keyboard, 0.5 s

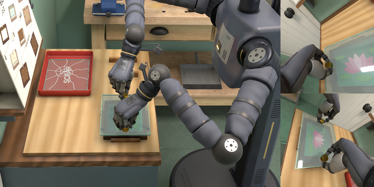R -25 1024 1383, 0 100 0, -44 0 -90, 8, tips 14 31 124, 15 65 125, 7 44 65, -10 42 57, -21 40 53. L -16 1026 1205, 0 100 -1, 94 0 33, 7, tips 16 -31 124, 17 -63 125, 6 -43 71, -10 -40 63, -21 -39 57. Base. Camera 1092, 2 59 81, 100 -3 0

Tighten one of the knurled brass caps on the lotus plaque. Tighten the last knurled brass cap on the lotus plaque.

R> a1 s1 e51 x8 thumb 2 11 -4 index 1 -10 -4 middle 0 1 0 ring -1 1 -2 little 0 1 -2 L> e51 l1 x7 thumb 0 -1 0 index 0 2 -1 middle 0 0 -4 ring 0 0 -3 little 0 0 -2
